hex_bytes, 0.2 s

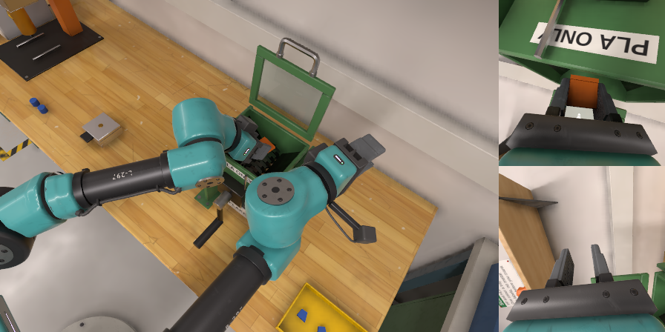R 218 400 271, 83 5 56, -4 100 -2, 32. L 52 563 394, 62 72 31, -57 15 81, 39. Camera 879, 5 86 51, 100 -6 0

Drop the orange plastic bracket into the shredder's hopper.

802800800800801800A938457DF8E88027F4811FFF
